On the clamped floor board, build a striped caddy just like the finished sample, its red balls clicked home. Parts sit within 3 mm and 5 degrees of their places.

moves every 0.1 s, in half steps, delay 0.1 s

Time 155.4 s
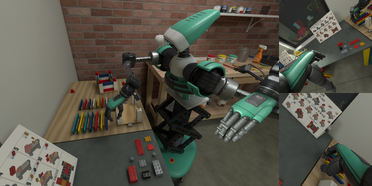C530 R465622388492600497407492464019t515530624i523564626m506565626r490541566l479539560e479572486 L578581328500600500592500539096t515512623i521394624m504394625r487393622l472396602e655586369

R439540594498526512500t500501500i500499500m500498500r500499500l501500500e485514571
R450564577t500504499i500498499m500498499e491526559
R461574559502506502500t501508498i500497499m500496499r500500498l500501498e495528548
R476570541t500500501i500501500m501500500r500500501l499500500e497528530
R486548524500500500500t500498501m500501501r500500501
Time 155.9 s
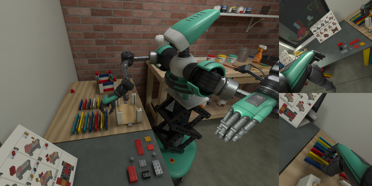C530 R451634408485599497404485478012t515533624i523560625m506561625r490540565l479539559e476577499 L578581328500600500592500539096t515512623i521394624m504394625r487393622l472396602e655586369

R494524511l500500501
hold
R500500500l501500500
hold
hold
hold
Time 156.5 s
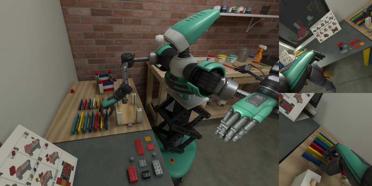C530 R449641411485599497404485478015t515531624i523562625m506562626r490540566l479539559e476580502 L578581328500600500592500539096t515512623i521394624m504394625r487393622l472396602e655586369

hold
R500512502
R497524504500502500500
R498528502
R500522500t500503500i500498500m500497500
R500514500t500505500i500495500m500495500
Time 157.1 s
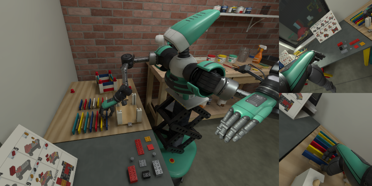C530 R449646411485599497403485479015t515531624i523562625m506562626r490540566l479539559e477583502 L578581328500600500592500539096t515512623i521394624m504394625r487393622l472396602e655586369

R500508500t500505500m500495500
Rt500505500i500495500m500494500
Rt500505500i500495500m500494500
Rt499500500i500495500m500499500
Rt500505498i500498499m500498498
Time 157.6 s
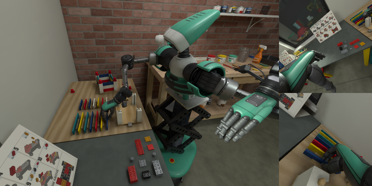C530 R449648411485599497403485479005t515536625i524556626m506556627r490540566l479539559e477583501 L578581328500600500592500539096t515512623i521394624m504394625r487393622l472396602e655586369

Rt501512496i499496498m500495497r500500498l500500498
Rt502519493i498494497m500492496r500500497
Rt502519493i498493497l501500497
Ri498492497m499491496r500500497
R500496500r500500497l501501497
